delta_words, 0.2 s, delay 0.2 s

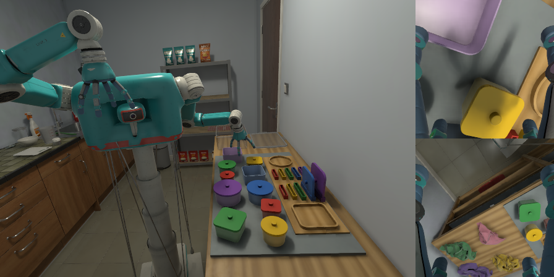R -309 99 607, 0 100 0, 99 0 15, 126, tips 0 -73 123, 72 0 123, 0 72 123, -72 0 123. L 171 503 1191, 19 95 26, 39 -32 86, 126, tips 0 73 123, 73 0 123, 0 -73 123, -73 0 123. Base. Camera 1485, -3 34 94, 100 9 0

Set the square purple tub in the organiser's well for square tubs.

R right 0t500500500m500500500 L left 33 down 12 away 50 tipnear 10 ccw 13 tipleft 5t500500500i500500500m500501500r500500500 B500500500
